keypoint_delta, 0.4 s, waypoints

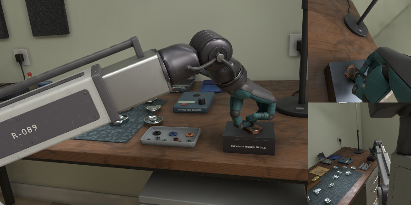R 193 303 667, 0 100 1, 91 0 42, 0, tips 17 37 103, 19 58 102, 7 37 87, -8 32 79, -18 32 71. Base. Camera 348, -3 31 95, 100 10 0

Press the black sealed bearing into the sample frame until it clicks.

R500501500497500498505500502t501499502i499502504m500500500r500500499l500500501 B500500500
